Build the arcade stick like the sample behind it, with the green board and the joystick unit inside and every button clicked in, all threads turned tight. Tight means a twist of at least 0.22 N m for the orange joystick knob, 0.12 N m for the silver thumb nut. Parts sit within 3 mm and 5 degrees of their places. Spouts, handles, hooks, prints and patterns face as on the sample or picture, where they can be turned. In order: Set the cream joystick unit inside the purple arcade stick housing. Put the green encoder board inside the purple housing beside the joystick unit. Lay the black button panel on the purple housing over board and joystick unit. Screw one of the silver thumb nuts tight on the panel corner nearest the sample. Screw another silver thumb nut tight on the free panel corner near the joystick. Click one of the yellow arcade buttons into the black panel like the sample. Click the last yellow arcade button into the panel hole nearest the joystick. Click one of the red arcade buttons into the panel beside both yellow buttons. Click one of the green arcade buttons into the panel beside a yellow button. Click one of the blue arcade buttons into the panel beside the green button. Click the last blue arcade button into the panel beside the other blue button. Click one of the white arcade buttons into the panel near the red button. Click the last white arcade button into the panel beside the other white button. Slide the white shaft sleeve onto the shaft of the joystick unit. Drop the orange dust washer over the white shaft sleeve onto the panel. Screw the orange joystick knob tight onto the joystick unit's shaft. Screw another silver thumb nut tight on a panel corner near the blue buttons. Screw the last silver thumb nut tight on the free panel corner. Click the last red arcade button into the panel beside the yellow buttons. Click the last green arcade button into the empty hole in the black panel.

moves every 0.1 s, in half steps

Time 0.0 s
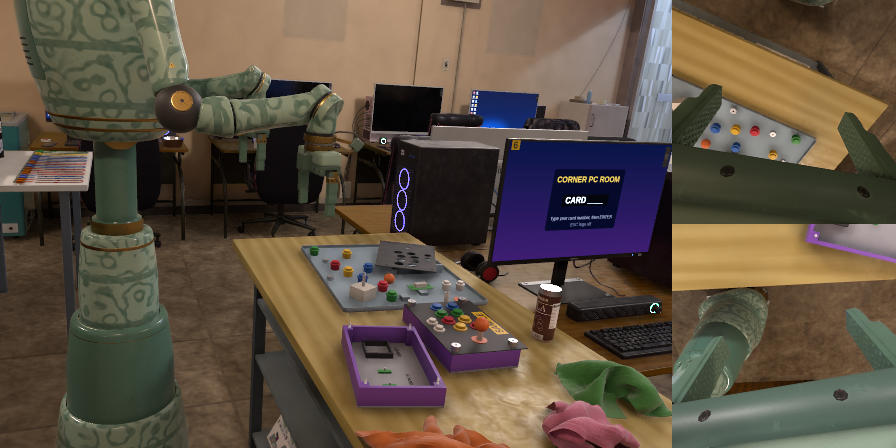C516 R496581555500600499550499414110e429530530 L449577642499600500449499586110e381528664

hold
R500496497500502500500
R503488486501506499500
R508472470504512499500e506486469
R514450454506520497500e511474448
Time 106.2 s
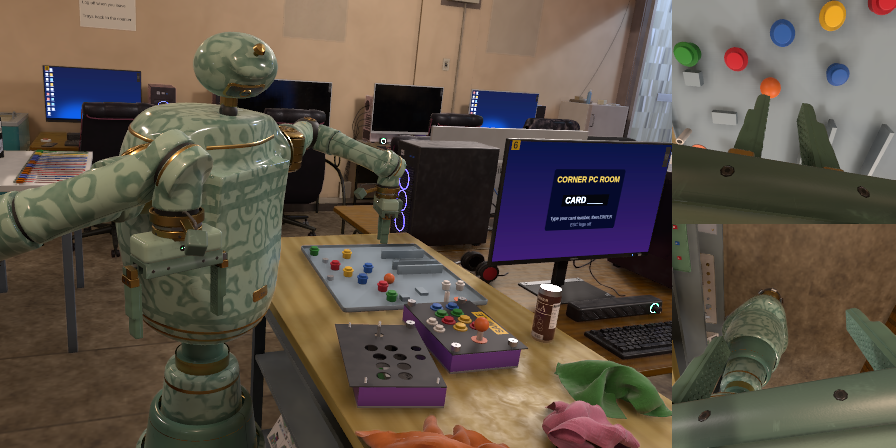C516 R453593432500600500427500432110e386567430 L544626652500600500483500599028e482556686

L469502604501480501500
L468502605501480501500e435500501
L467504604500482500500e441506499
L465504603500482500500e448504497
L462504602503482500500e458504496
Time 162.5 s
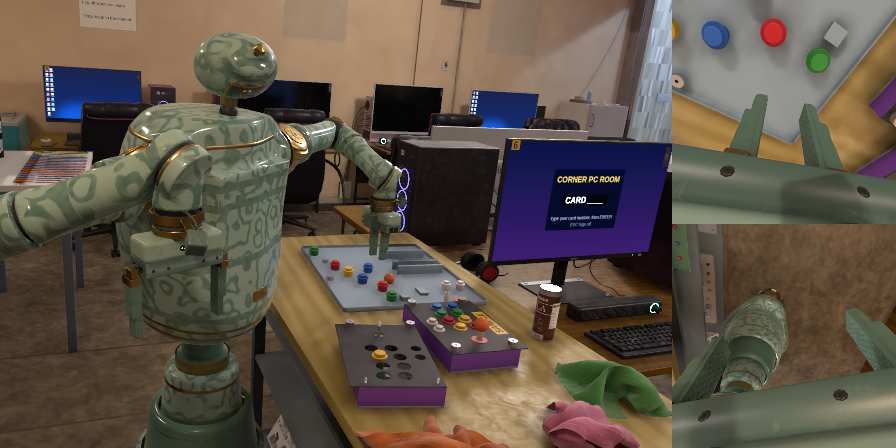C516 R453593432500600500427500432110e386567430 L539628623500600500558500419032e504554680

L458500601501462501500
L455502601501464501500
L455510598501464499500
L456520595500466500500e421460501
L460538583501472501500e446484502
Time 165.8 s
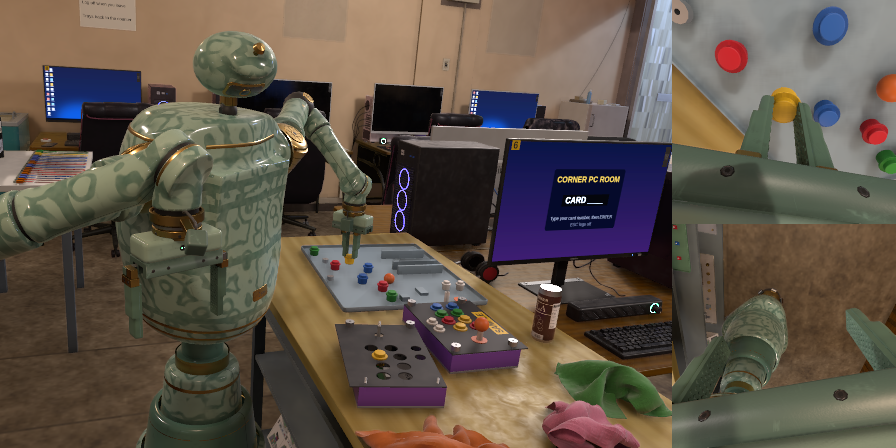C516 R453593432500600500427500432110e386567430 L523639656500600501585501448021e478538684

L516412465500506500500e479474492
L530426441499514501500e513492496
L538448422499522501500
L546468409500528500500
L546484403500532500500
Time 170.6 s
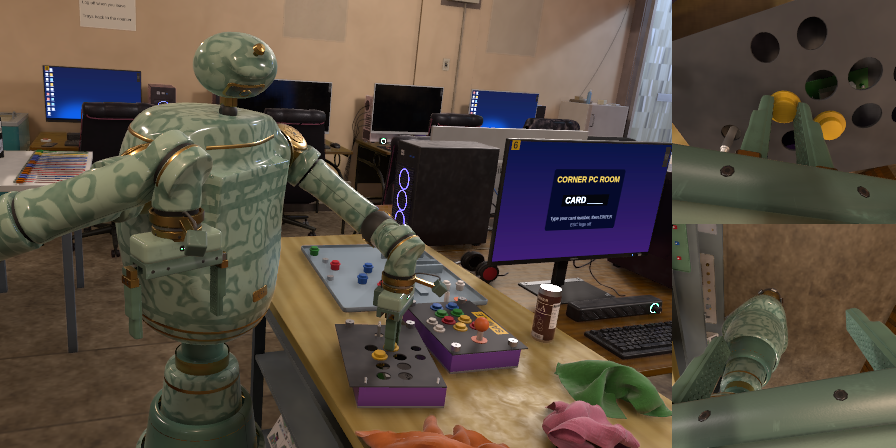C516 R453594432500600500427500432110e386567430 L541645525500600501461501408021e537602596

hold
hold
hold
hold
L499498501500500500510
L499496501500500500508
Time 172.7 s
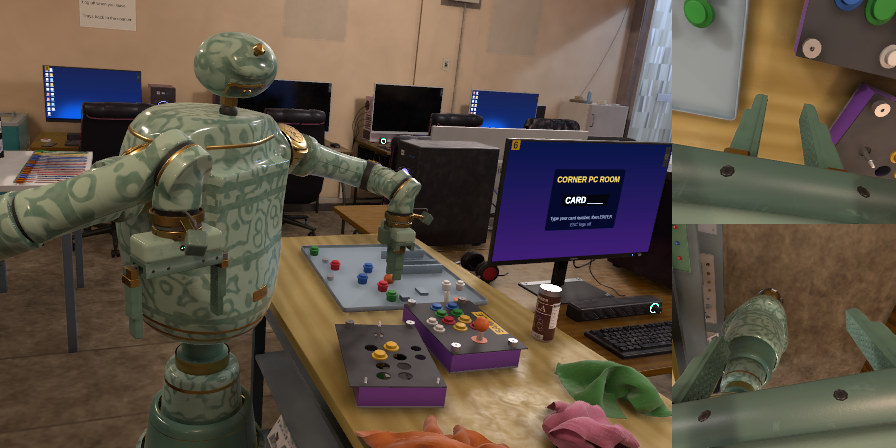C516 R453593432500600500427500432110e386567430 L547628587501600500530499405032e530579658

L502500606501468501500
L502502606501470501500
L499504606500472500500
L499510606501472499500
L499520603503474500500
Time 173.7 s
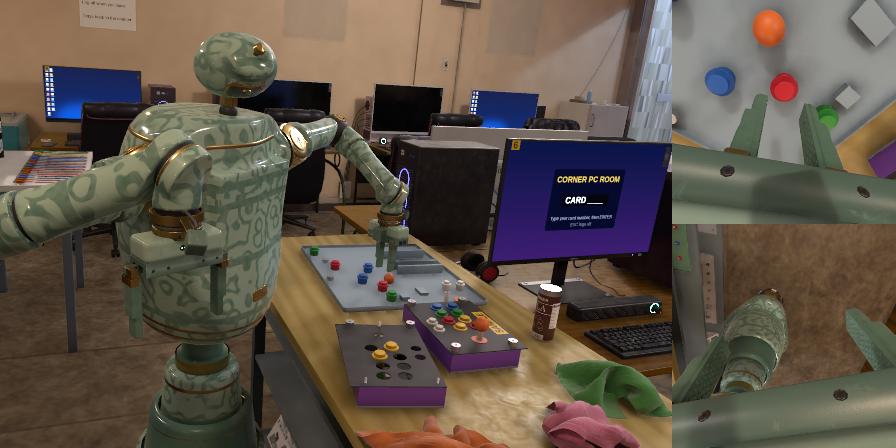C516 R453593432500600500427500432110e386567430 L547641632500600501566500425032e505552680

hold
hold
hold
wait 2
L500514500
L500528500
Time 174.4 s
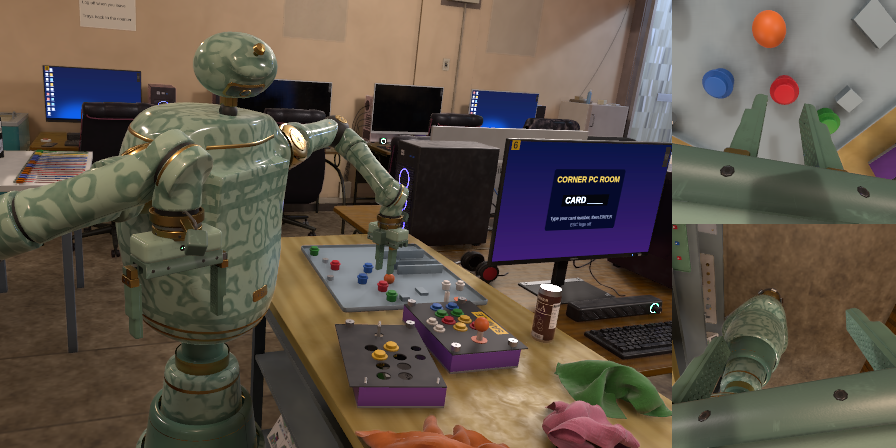C516 R453593432500600500427500432110e386567430 L546643632500600501567500426032e505553680

L500532500
L500532500
L499528499
L500522500
hold
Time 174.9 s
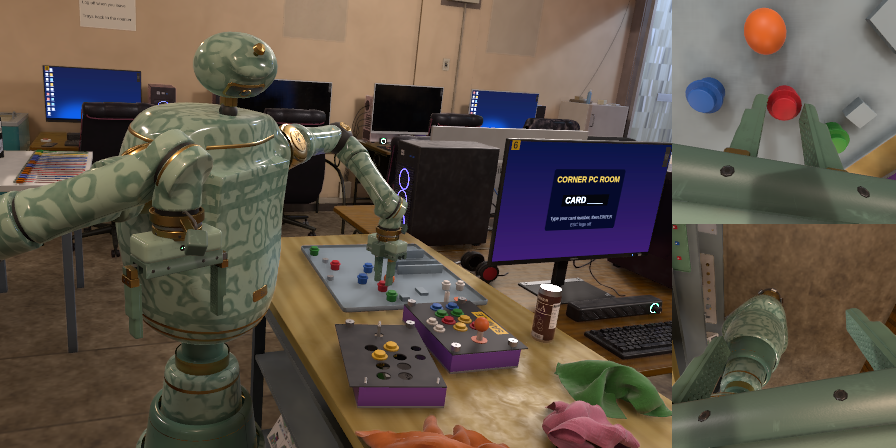C516 R453593432500600500427500432110e386567430 L547651632500600501567500426032e508558679

L500502500
L497500500500500500468
hold
hold
L500500500
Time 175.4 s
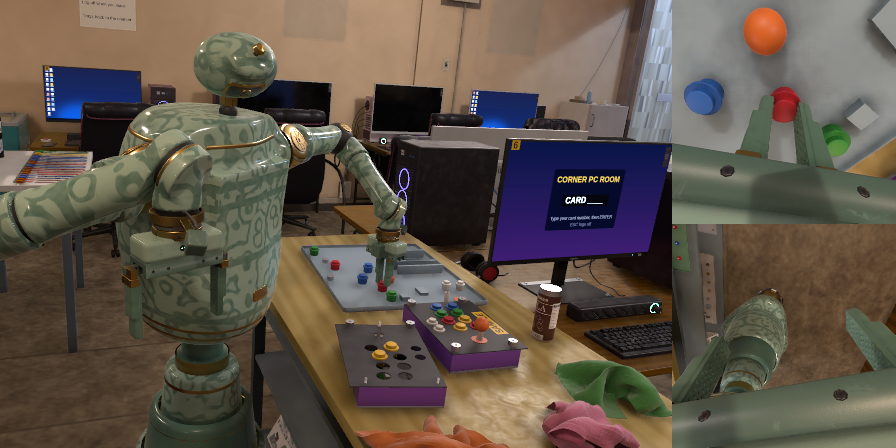C516 R453593432500600500427500432110e386567430 L546652632500600501567500426021e508558679

hold
hold
L500476500
L500448500
L500422494
L498406483
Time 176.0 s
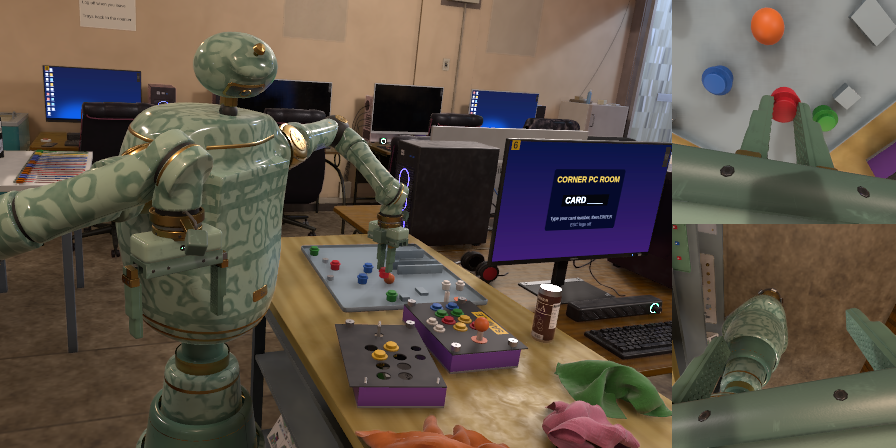C516 R453593432500600500427500432110e386567430 L546639631500600501567500426021e505552680

L499410459500508500500
L501424432500514500500
L502448410500520503500
L501468397499526501500
L501484391500530500500
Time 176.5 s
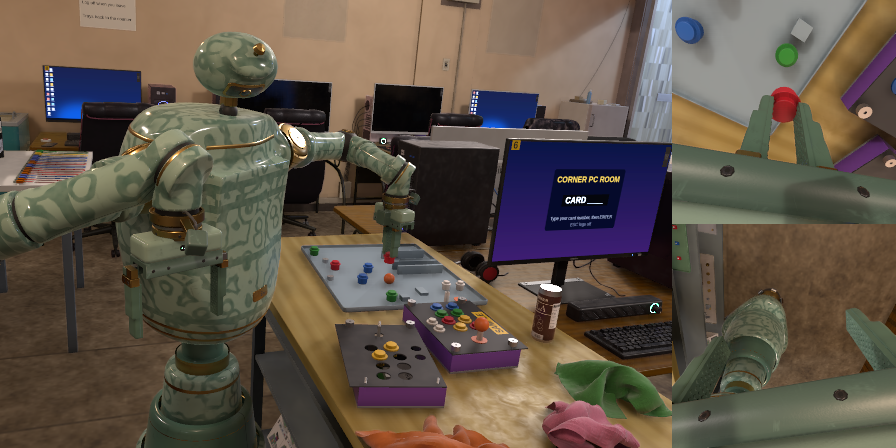C516 R453593432500600500427500432110e386567430 L547623609500600500553500415021e513562675

L501494388500532500500e584590423
L501500388500532500500
L501500388499534499500
L497500390499534499500
L498498391500532500500
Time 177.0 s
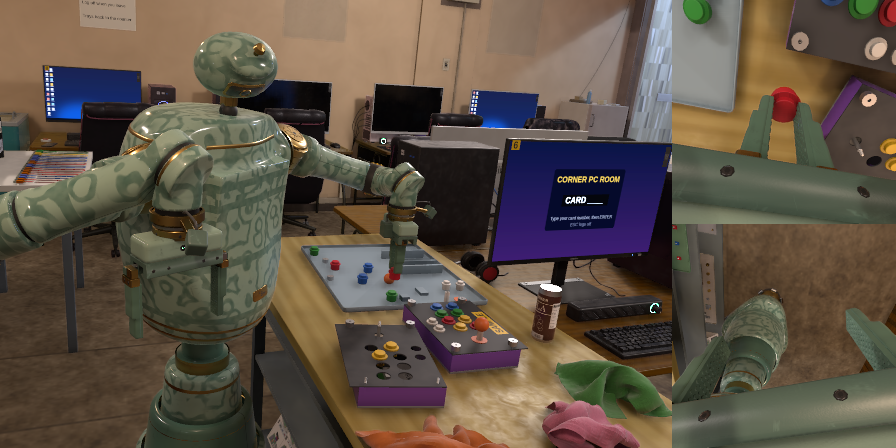C516 R453593432500600500427500432110e386567430 L547623578500600501523501403021e535581650

L498498391500532500500
L495500391497534500500
L495500391497534500500e525524393
L495500391499532499500e517522390
L494500392499530499500e509516391
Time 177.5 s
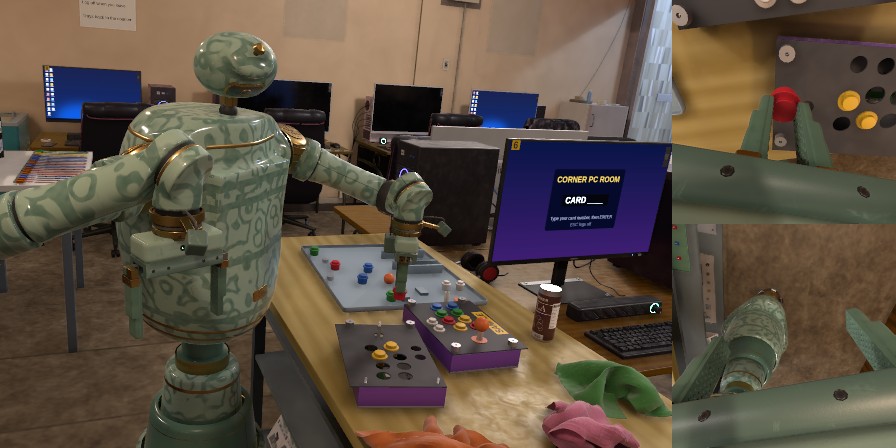C516 R453593432500600500427500432110e386567430 L546623547500600501491501400021e545586619

L494502392497530500500e499514392
L495506391497528500500e490516394
L495514394497524500500e480520395
L495532408499518499500e468532412
L496548429499510499500e459542431
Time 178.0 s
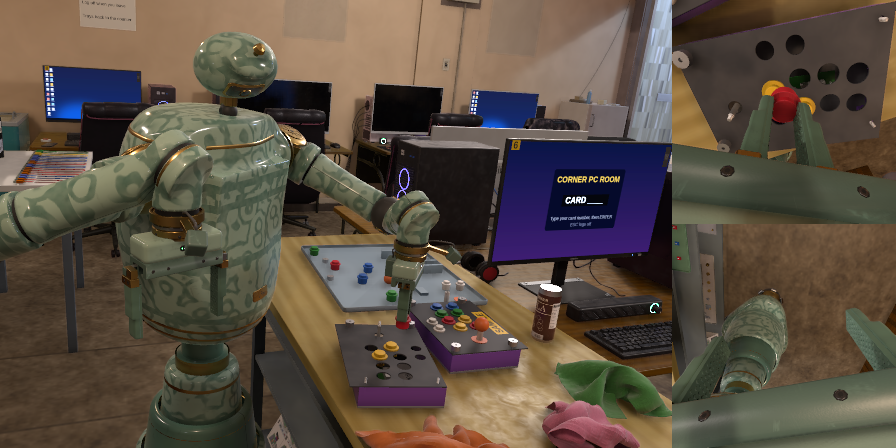C516 R453593432500600500427500432110e386567430 L545628519500600502469501405021e541591590

L498550460
L499542490
L500526503
hold
hold
hold
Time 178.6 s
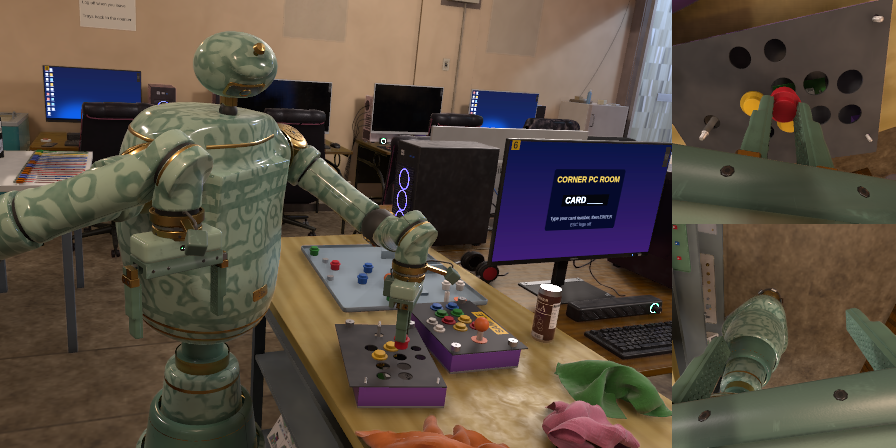C516 R453593432500600500427500432110e386567430 L545636516500600501469501405021e536598585

hold
hold
L503498503
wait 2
L499500501
hold
L500502500
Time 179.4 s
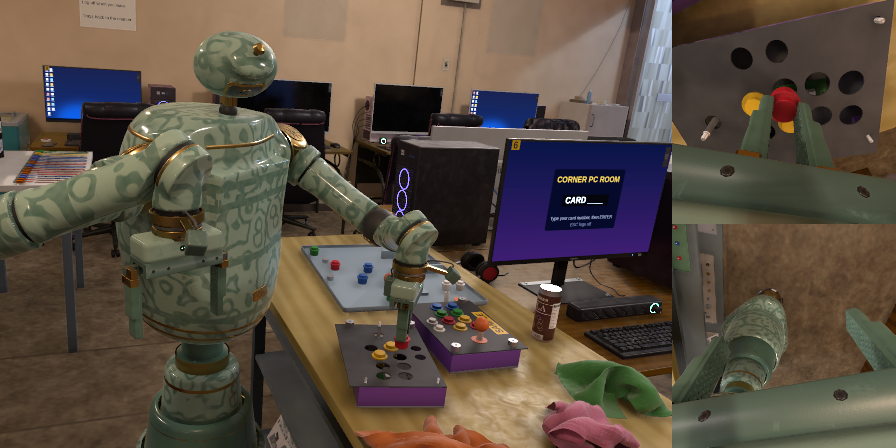C516 R453593432500600500427500432110e386567430 L545636517500600501469501405021e536598586

L500514500
L499526501
L497526500
L497522500
L499522501
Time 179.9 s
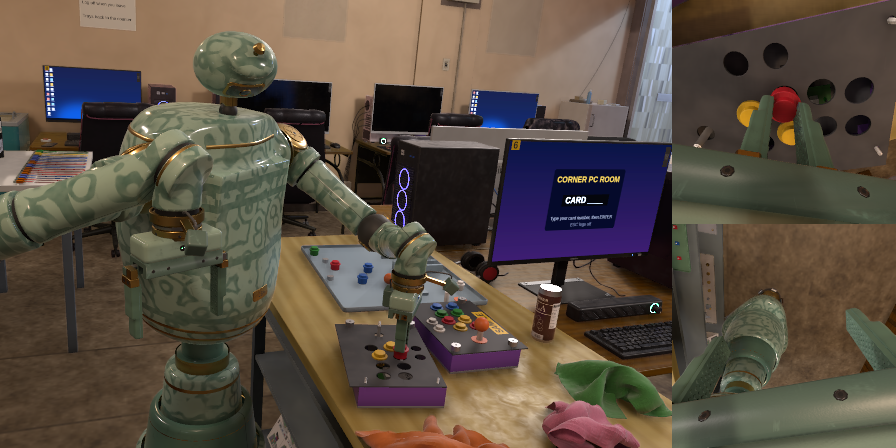C516 R453593432500600500427500432110e386567430 L545642517500600501469501405021e534601586

L500522500
L500522500
L499522501
L499520501
L500526503
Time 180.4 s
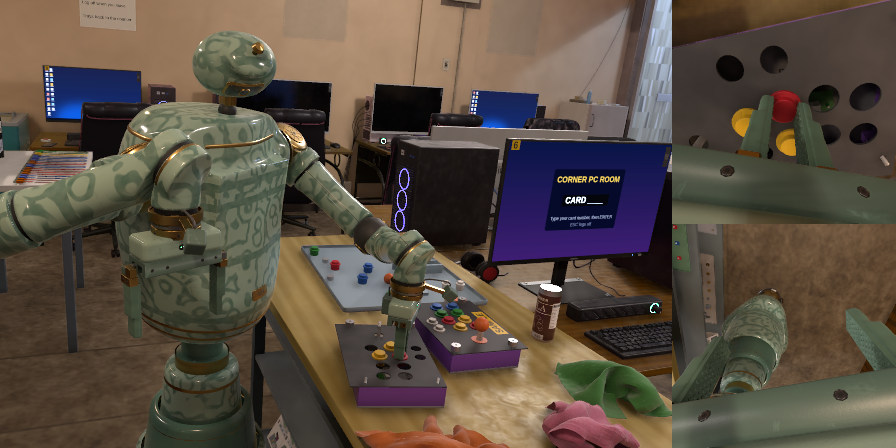C516 R453593432500600500427500432110e386567430 L545646516500600500469500405021e532603586

L500528503
hold
hold
L500512503e493512501
L500498503
L499496501
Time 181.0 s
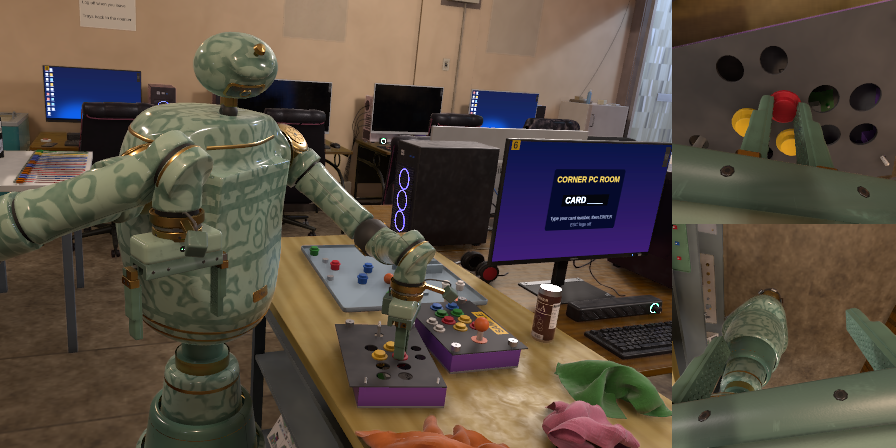C516 R454594432500600500427500432110e386567430 L545646516500600500469500405021e532604586

L499494501500500500500
hold
hold
hold
hold
L499496501500500500510
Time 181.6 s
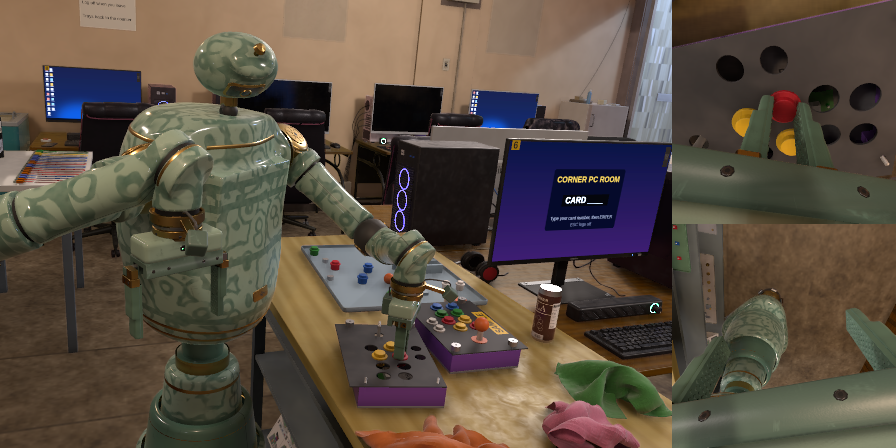C516 R453593432500600500427500432110e386567430 L545645516500600500469500405022e532604586

L499494501500500500508
L501478501500498500500
L501456504500496500500
L502436520501490501500
L503430541501486501503
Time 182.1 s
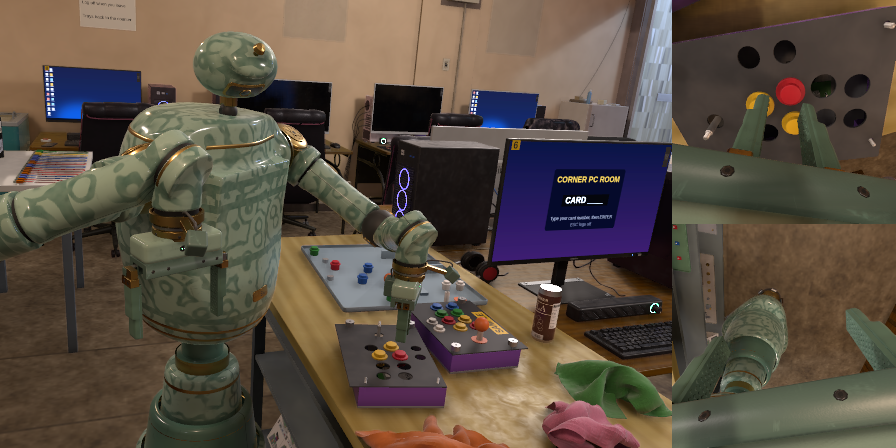C516 R453593432500600500427500432110e386567430 L545634519500600500474500403029e536599588

L504444571500484500500
L505466595500482500500
L506482605501480501500e519486601
L506490608503480503500
L506494608501478501500
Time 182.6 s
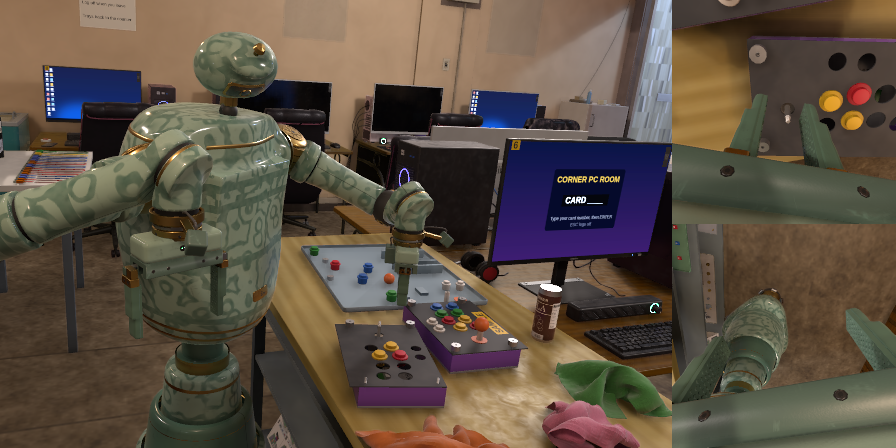C516 R453593432500600500427500432110e386567430 L547627546501600500492500400032e543591612

L506496608501478501500
L506496608501478501500e482488606
L506494608501478501500e472488604
L508496609501478501500
L509496608501478501500
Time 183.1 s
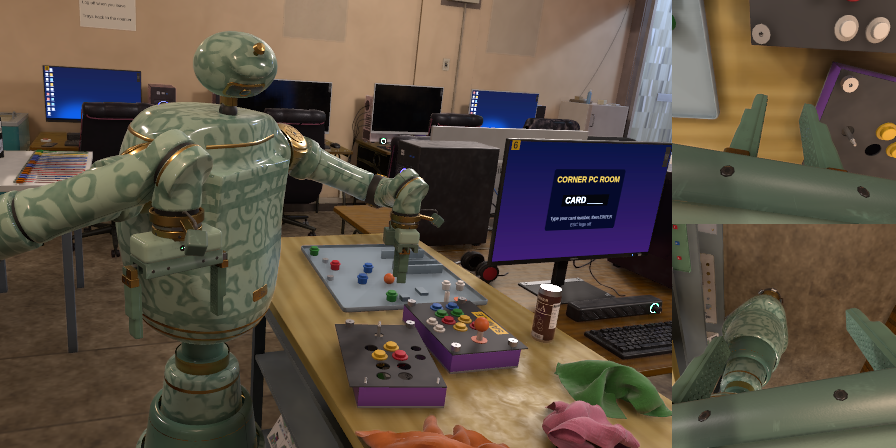C516 R453593432500600500427500432110e386567430 L549625575500600500513500401032e537587641

L508496606501478501500
L508496606501480501500
L506498608501480501500
L506502608500480500500
L506512602501482499500
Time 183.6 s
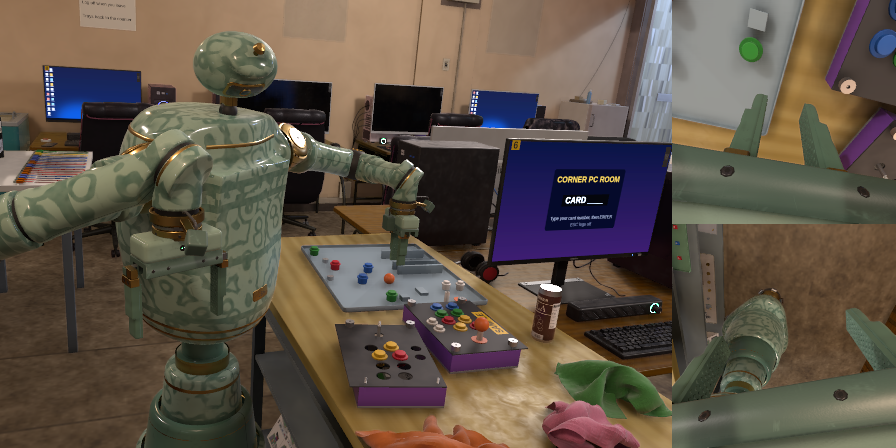C516 R453593432500600500427500432110e386567430 L551625605500600500532500405032e521575668

L506526593503482500500
L504554560501484501500
L502576526500488500500
L500568506
L499544501
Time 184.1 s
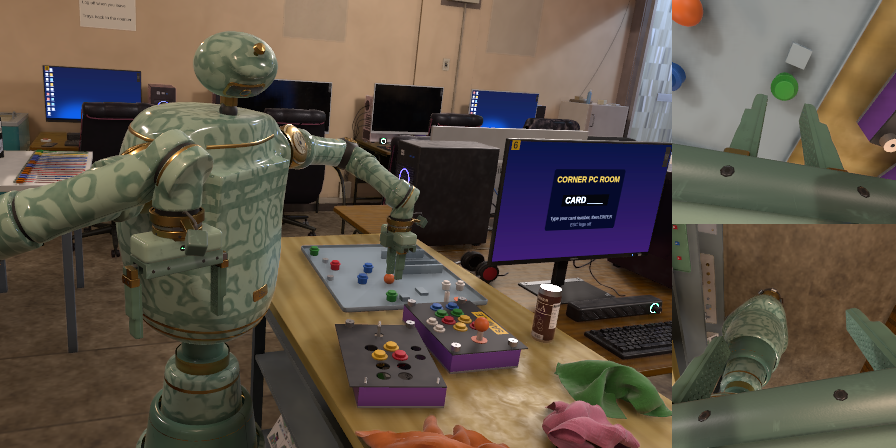C516 R453593432500600500427500432110e386567430 L551640616500600501542501409032e514568675

L500520500
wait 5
L499498499
hold
hold
hold
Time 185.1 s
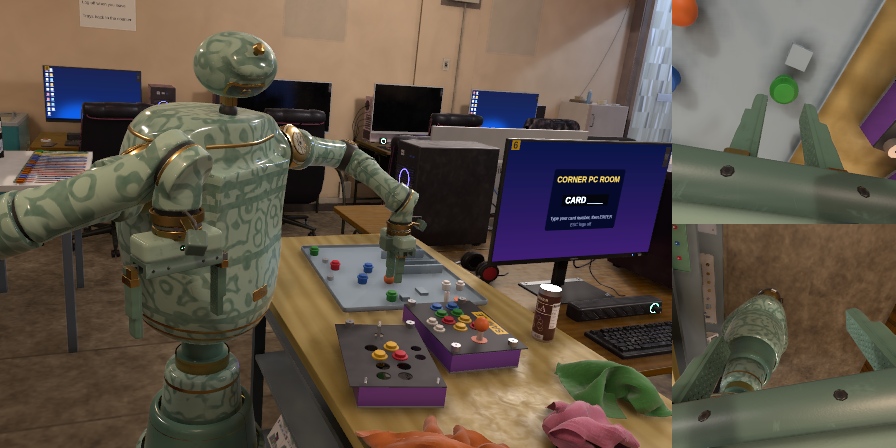C516 R453593432500600500427500432110e386567430 L551642615500600501542501409032e514569674

L500514500
L500526500
L500532500
L500532500
L499528501
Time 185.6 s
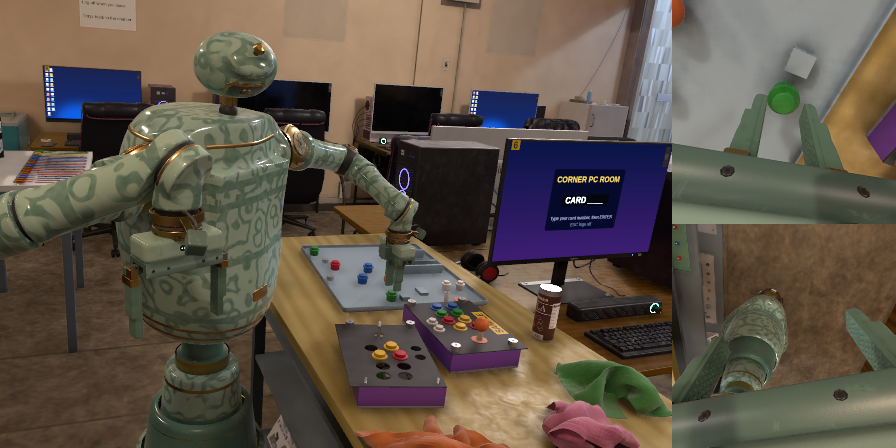C516 R453593432500600500427500432110e386567430 L551649615500600501542501409032e514573673

L497522500
L499512499
hold
hold
L500498500500500500468
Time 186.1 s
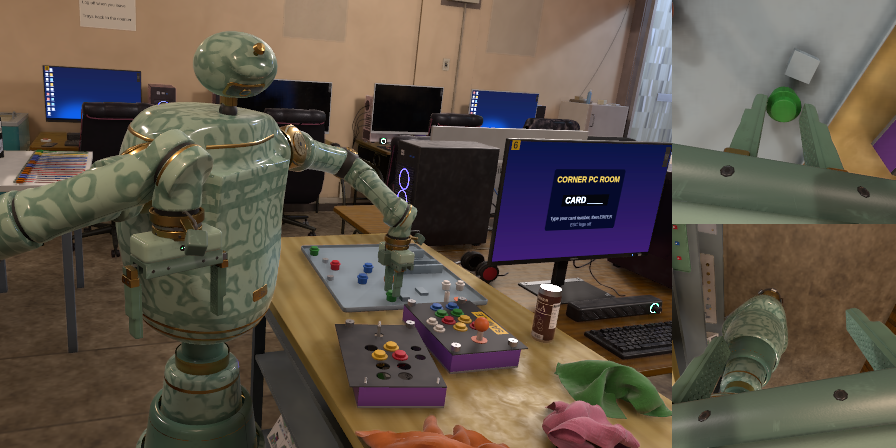C516 R453593432500600500427500432110e386567430 L551652615500600501542501409032e514575673

hold
hold
hold
L499500501
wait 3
L500476500
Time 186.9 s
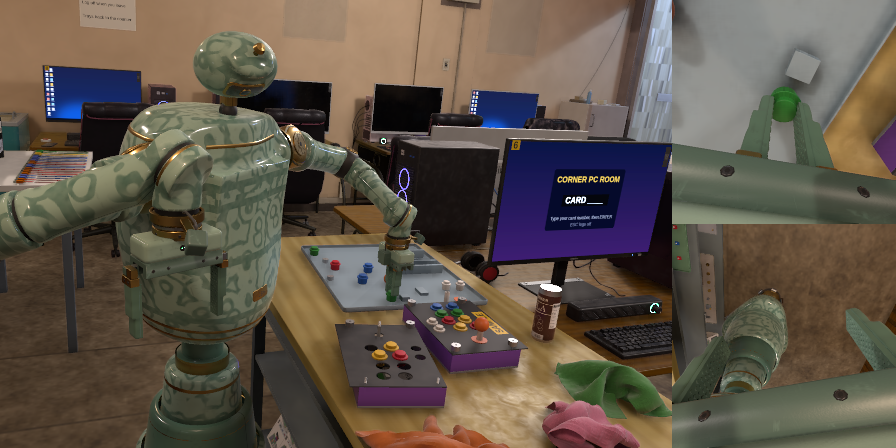C516 R453593432500600500427500432110e386567430 L551651615500600501542501409021e514574673

L500450500
L499426501
L499408499
L499400499
L497402491500504500500
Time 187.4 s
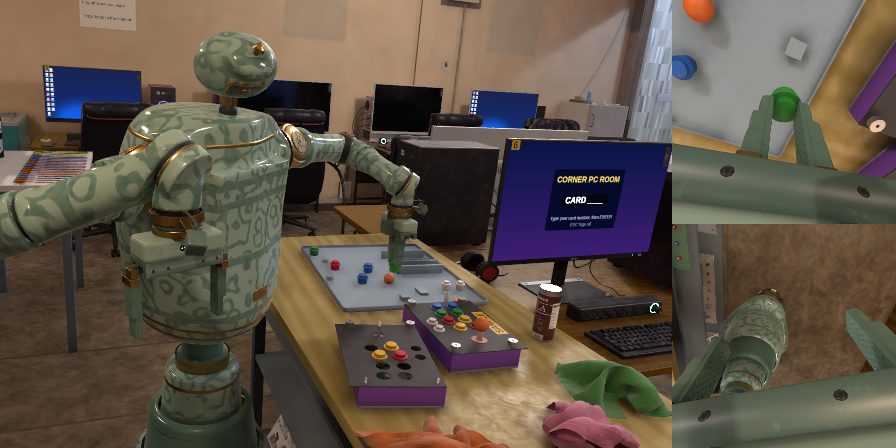C516 R453593432500600500427500432110e386567430 L551628615501600501542500409021e513564675

L494426459500514500500
L489454422500522503500
L487478402501528501500
L487492396500530500500
L485498395500532500500
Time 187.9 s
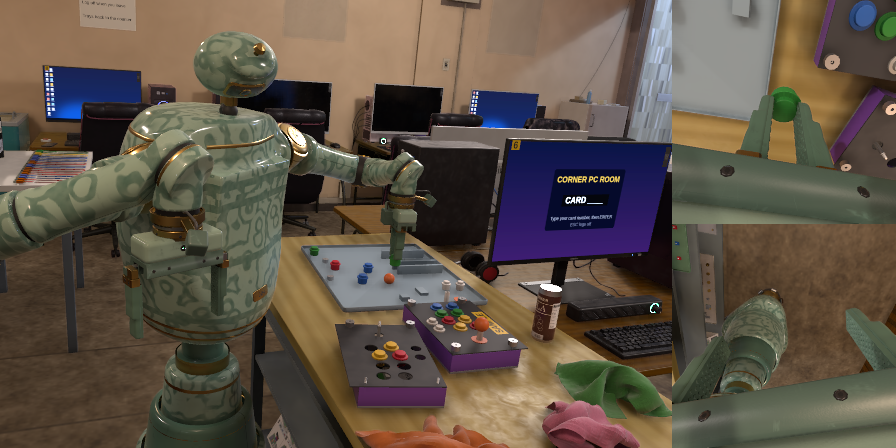C516 R453593432500600500427500432110e386567430 L548619592500600501519501402021e526578662

L482502395500532500500
L484504396499534499500
L482504398497534500500
L482504398499534501500e536528399
L484504396499534501500e531518396
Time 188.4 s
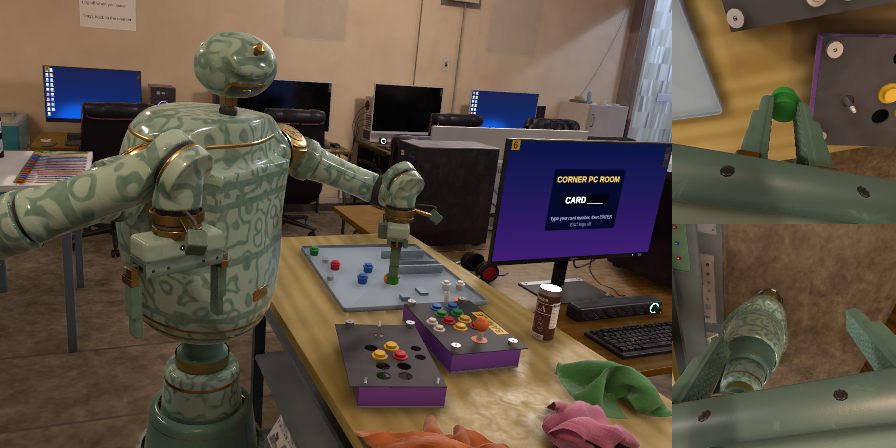C516 R453593432500600500427500432110e386567430 L544620566500600501490501401021e541586634

L484504396499534499500e526504400
L484504399499536499500
L484504399497534500500e509500403
L484504399497532500500
L484504399497532500500
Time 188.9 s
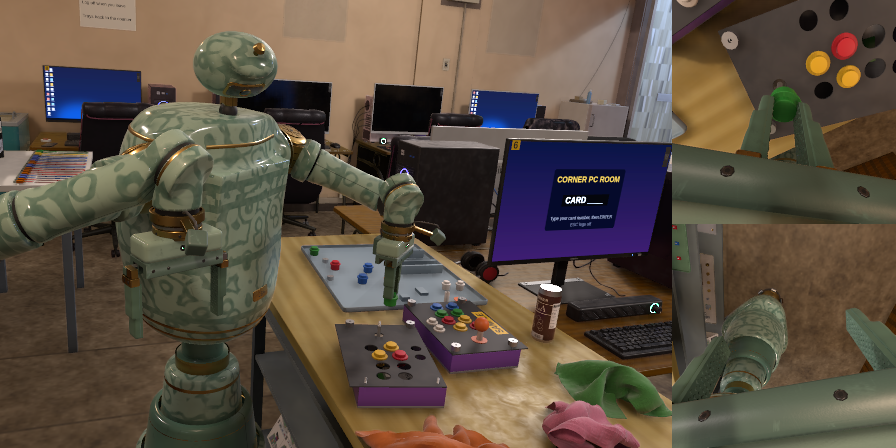C516 R453593432500600500427500432110e386567430 L539622534500600501455501411021e545586605

L485508398497530500500
L484514399499528501500e477508403
L484520402497526500500e468510409
L488536418497516500500e459528426
L490552438497506500500
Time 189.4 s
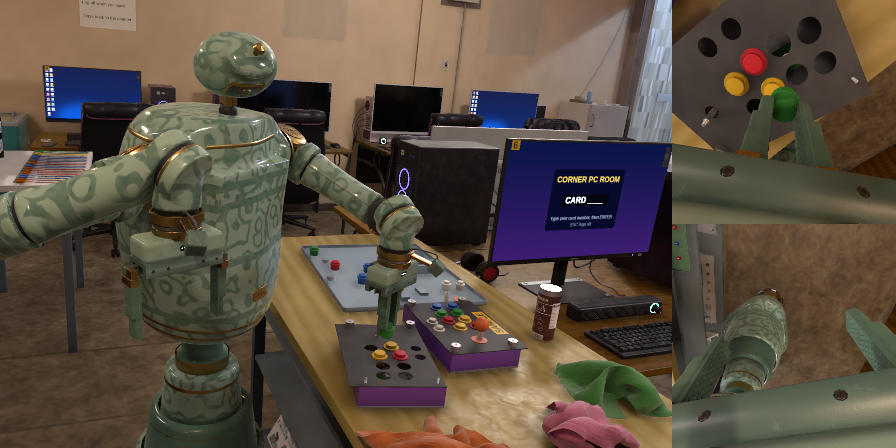C516 R453594432500600500427500432110e386567430 L536629509499600502437501423021e538590579

L496550467
L500540492
L500524503
hold
L501500501500500500500
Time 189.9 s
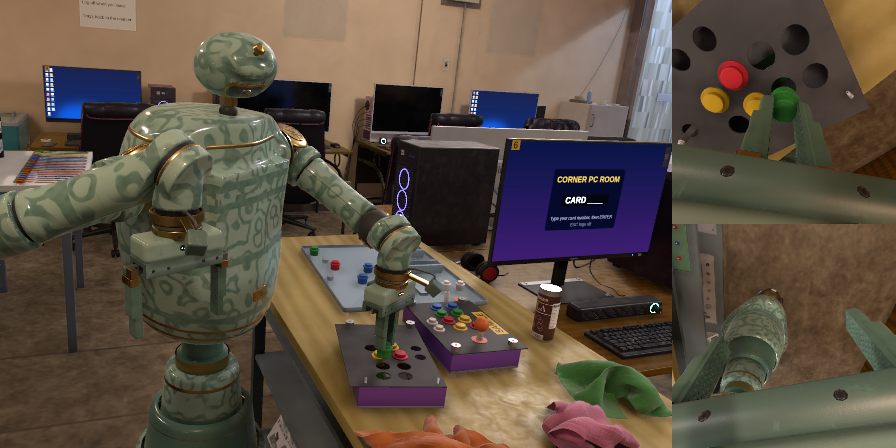C516 R453593432500600500427500432110e386567430 L535636506500600500436500423021e533596576

hold
L500502500
L499514501
L500526500
L501526501
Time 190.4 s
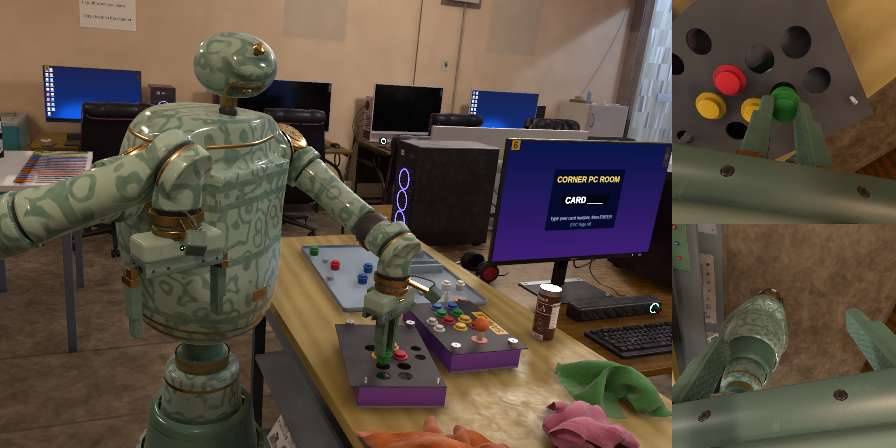C516 R453593432500600500427500432110e386567430 L535640506500600501436500423021e532598576

L501522501
L499520501
L499522501
L500524500
L500522500
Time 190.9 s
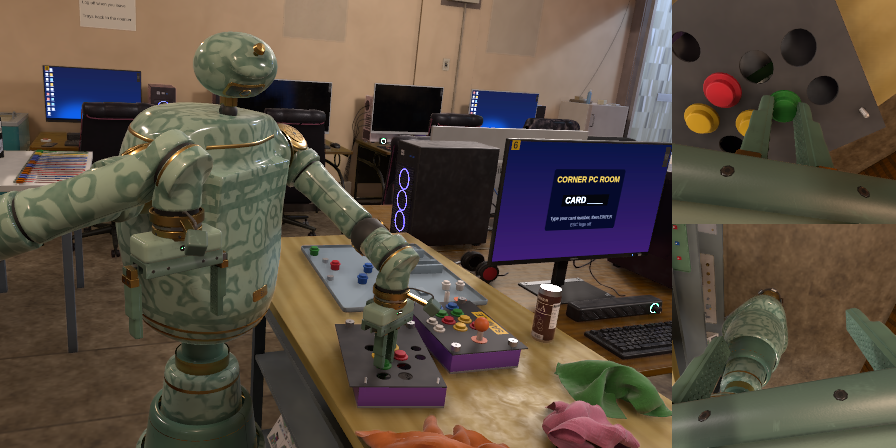C516 R453593432500600500427500432110e386567430 L535645506500600501436500423021e529601577

L499520501
L500526500
L500528500
hold
hold
L501512501
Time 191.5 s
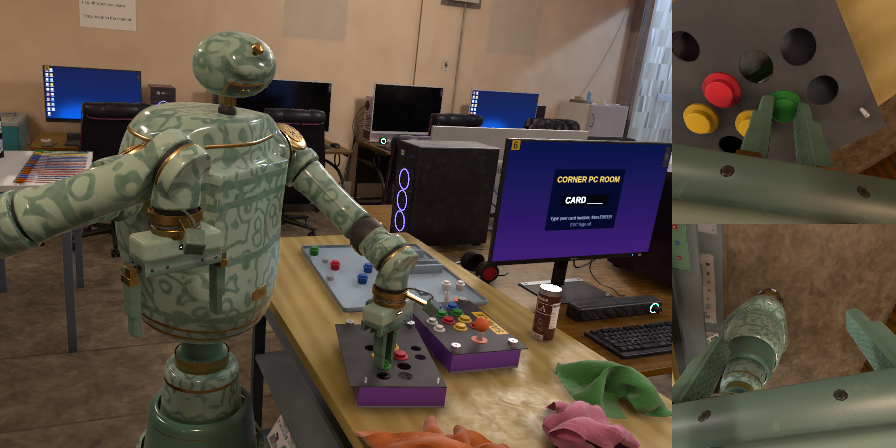C516 R453593432500600500427500432110e386567430 L535645506500600500436500423021e529602576

L501498501
L500494500
hold
L500494500
hold
hold
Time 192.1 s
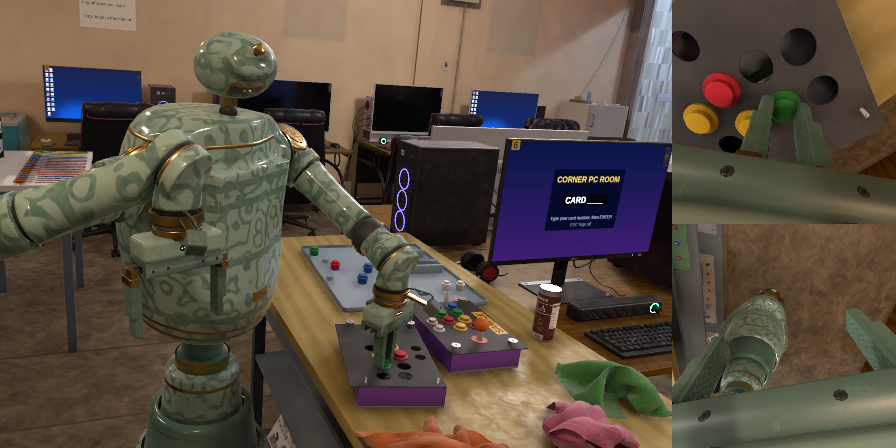C516 R453593432500600500427500432110e386567430 L535645506500600501436500423021e529601577

hold
L500496500500500500510
L500494500500500500508
L499478501500496500500e503494497
L498456504500492500500
